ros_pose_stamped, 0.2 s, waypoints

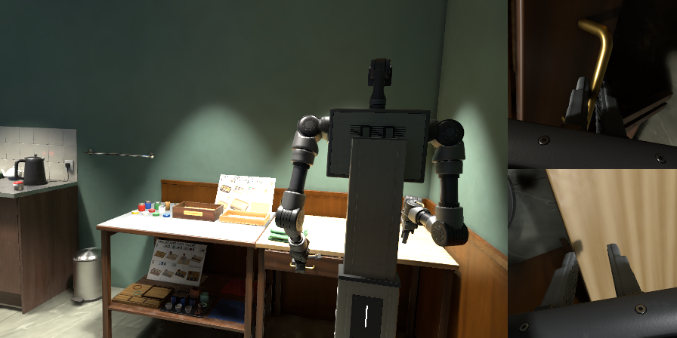R 394 -196 906, 38 6 -92, 93 0 38, 34. L 334 292 710, 76 2 -64, -64 -2 -77, 10. Base. Camera -1437 104 1423, 96 25 -12, 26 -97 3
right_pose: {position: {x: 0.3936, y: -0.1957, z: 0.9063}, orientation: {x: 0.688, y: 0.699, z: 0.155, w: 0.117}}
right_gripper: {position: 0.0336}
left_pose: {position: {x: 0.3342, y: 0.2919, z: 0.7099}, orientation: {x: -0.652, y: 0.630, z: -0.294, w: 0.303}}
left_gripper: {position: 0.0098}
base: {forward: 0.0000, left: 0.0000, turn_left: 0.000}

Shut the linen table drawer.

right_pose: {position: {x: 0.3941, y: -0.1958, z: 0.9060}, orientation: {x: 0.688, y: 0.699, z: 0.155, w: 0.117}}
left_pose: {position: {x: 0.3392, y: 0.2909, z: 0.7088}, orientation: {x: -0.650, y: 0.632, z: -0.294, w: 0.303}}
left_gripper: {position: 0.0058}
base: {forward: -0.0001, left: 0.0000, turn_left: 0.000}
